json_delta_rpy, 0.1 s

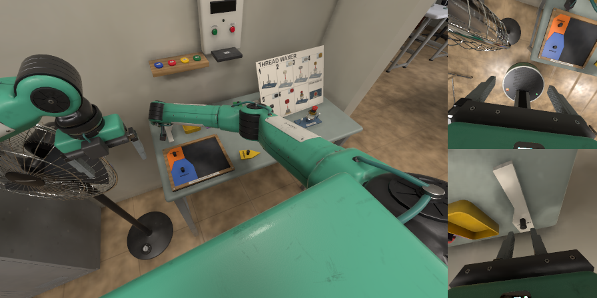R 833 -64 54, 64 -12 -76, 18 98 -1, 34. L 454 97 296, 0 0 -100, 0 -100 0, 110. Camera 124 -32 658, 55 -27 -79, -44 -90 0

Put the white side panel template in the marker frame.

{"right": {"position": {"x": 1.0, "y": 1.1, "z": -5.4}, "rotation": {"roll": 0.2, "pitch": -0.1, "yaw": 0.0}}}
